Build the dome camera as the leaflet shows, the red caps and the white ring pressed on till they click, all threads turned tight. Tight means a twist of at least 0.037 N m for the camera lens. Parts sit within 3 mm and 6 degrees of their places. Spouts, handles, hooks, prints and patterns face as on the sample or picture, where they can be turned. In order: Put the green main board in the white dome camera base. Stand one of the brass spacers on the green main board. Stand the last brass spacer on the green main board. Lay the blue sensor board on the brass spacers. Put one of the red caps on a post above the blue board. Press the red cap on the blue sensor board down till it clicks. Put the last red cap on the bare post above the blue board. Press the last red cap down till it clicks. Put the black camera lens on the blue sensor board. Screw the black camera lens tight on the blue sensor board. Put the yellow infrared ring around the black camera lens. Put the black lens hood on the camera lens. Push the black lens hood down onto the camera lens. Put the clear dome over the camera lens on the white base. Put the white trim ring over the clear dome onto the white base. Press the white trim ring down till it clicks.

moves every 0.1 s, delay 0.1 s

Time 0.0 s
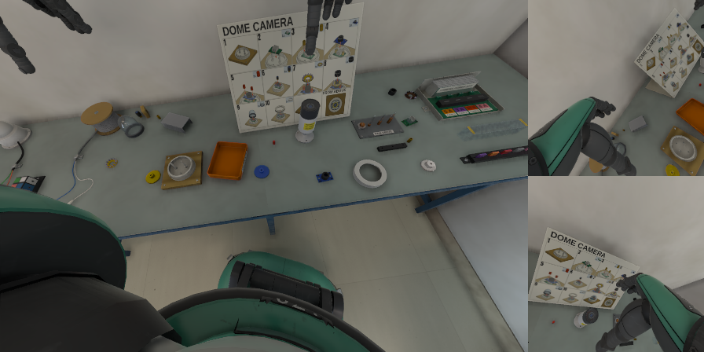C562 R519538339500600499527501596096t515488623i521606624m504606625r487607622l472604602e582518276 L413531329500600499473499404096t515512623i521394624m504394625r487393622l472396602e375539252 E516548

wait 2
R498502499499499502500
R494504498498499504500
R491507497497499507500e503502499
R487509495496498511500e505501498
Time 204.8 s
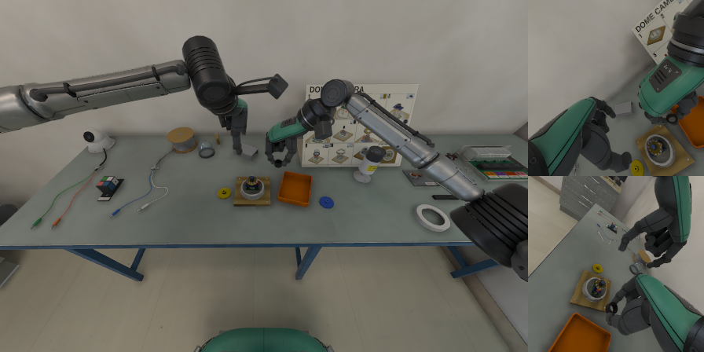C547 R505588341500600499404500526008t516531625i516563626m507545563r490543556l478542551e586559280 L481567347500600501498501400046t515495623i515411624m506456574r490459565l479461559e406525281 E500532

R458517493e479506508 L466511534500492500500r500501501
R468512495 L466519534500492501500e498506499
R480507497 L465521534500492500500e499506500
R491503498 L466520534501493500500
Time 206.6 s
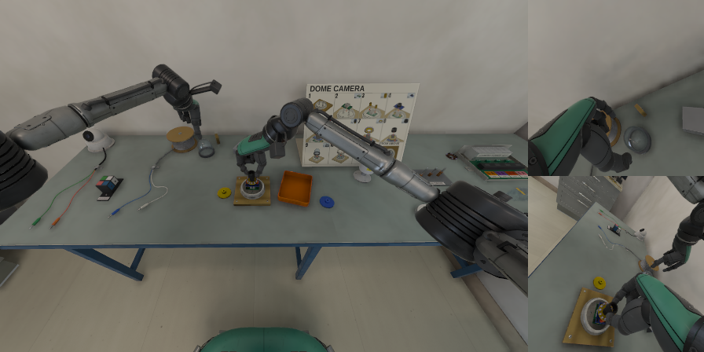C548 R491594338500600500404500527008t516531625i516563626m507545563r490543556l478542551e579561283 L441589387500600500526500403047t515496623i515411624m506456574r490460566l479461559e413536285 E500532

R501503501
R501502500
R500502500
R500502500
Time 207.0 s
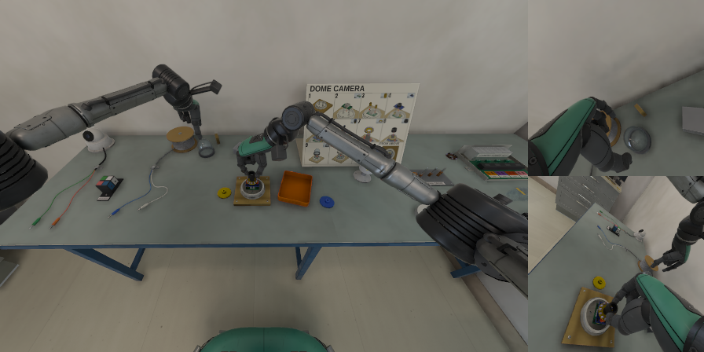C548 R491595338498600500404498527008t516531625i516563626m507545563r490543556l478542551e579562282 L441589387500600500526500403047t515496623i515411624m506456574r490460566l479461559e413536285 E500532

R500502499
R500502499
R500503500
R500503500
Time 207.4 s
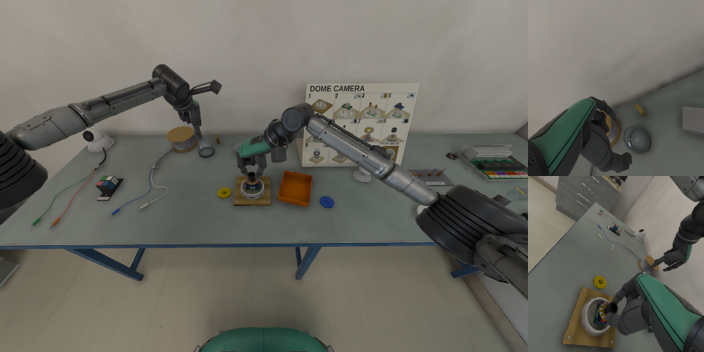C548 R491596338498600500404498527008t516531625i516563626m507545563r490543556l478542551e579562282 L441589387500600500526500403047t515496623i515411624m506456574r490460566l479461559e413536285 E500532

R500504500
R500504500
hold
R500503499
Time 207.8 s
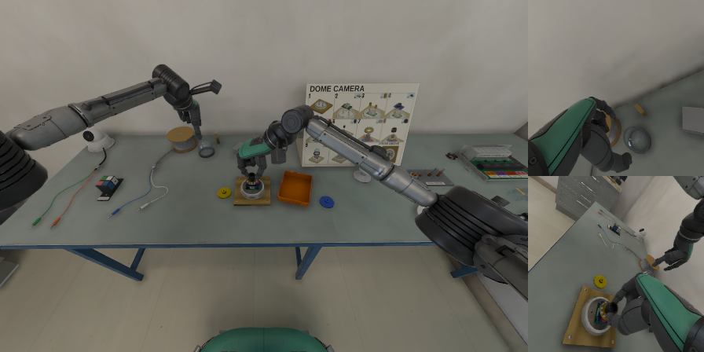C547 R491597339498600500404498527008t516531625i516563626m507545563r490543556l478542551e579563282 L441589387500600500526500403047t515496623i515411624m506456574r490460566l479461559e413536285 E500532

hold
hold
hold
R500501500t501506499i501494499
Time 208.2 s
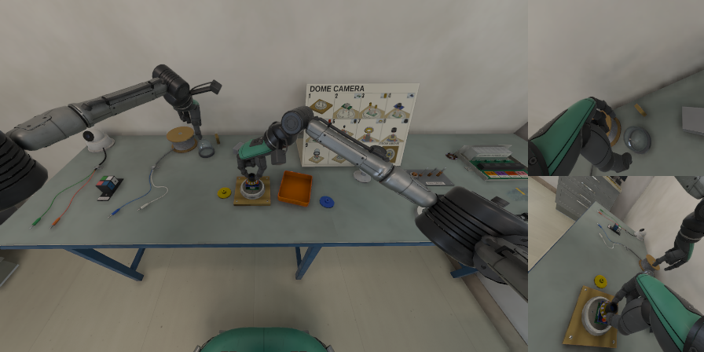C547 R491598338498600500404498527008t516531625i516563626m507545563r490543556l478542551e579563282 L441589387500600500526500403047t515496623i515411624m506456574r490460566l479461559e413536285 E500532

R500500500t500501500i500499500
R500497500t500499500i500501500
R500494500500500499500t500498500i500501500
R500491500t500498500i500502500
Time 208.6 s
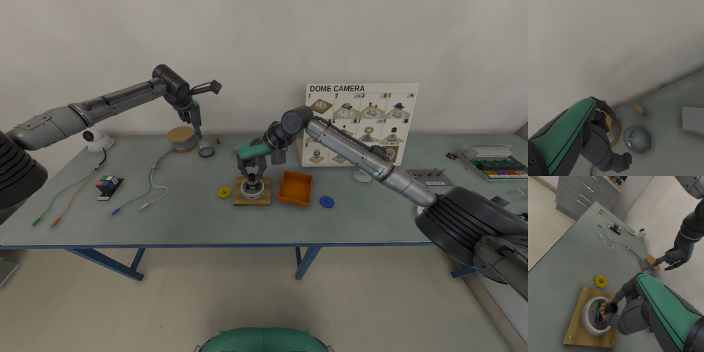C548 R491597338498600500404498527010t515530625i516564626m507545563r490543556l478542551e579562282 L441589387500600500526500403047t515496623i515411624m506456574r490460566l479461559e413536285 E500532

R500490499500500499500t500497500i500503500 L500499500
R501493499t500497499i500504499m500499504r500498504l501498502
R500497500500500499500m500498507r500499504l500499503
Ri499501500m500499508r500498507l501498506
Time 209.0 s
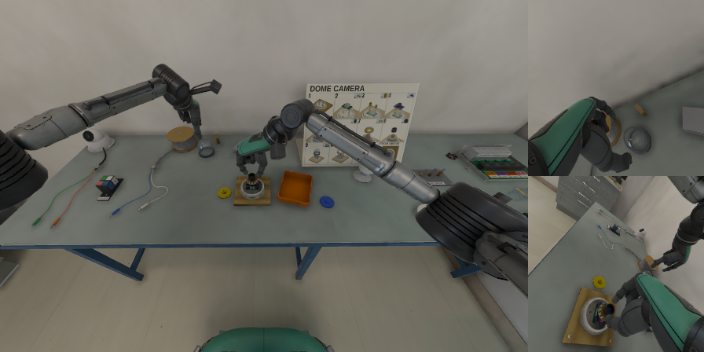C547 R491594338500600500404500527014t515527625i516567626m507544565r490542557l478541552e579561283 L441588387500600500526500403047t515496623i515411624m506456574r490460566l479461559e413536285 E500532

Ri499500500m500500507l500499504
Rt500502500i500498500m499500505r500499506l501498506
R500498499t500508501i500493500
R500497499t500508500i501491500
